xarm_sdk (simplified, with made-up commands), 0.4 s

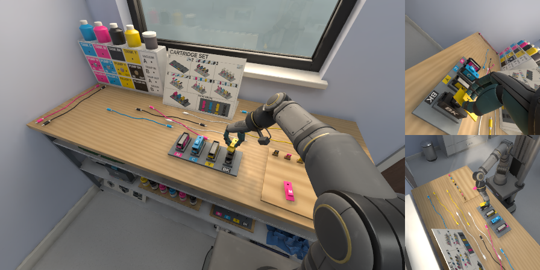R 416 222 110, 0 -1 -100, 13 99 -1, 11, tips 13 27 104, 20 50 105, 6 49 106. Base. Camera 15 188 553, 65 25 -72, 36 -93 0
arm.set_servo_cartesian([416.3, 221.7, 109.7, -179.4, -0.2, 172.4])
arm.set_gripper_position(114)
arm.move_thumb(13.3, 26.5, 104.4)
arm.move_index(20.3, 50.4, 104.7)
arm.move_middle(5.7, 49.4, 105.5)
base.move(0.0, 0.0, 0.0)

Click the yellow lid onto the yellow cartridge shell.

arm.set_servo_cartesian([410.1, 291.7, 88.0, -180.0, 0.0, 179.8])
arm.set_gripper_position(0)
arm.move_thumb(14.5, 43.6, 98.6)
arm.move_index(19.3, 44.4, 103.7)
arm.move_middle(4.7, 38.4, 100.5)
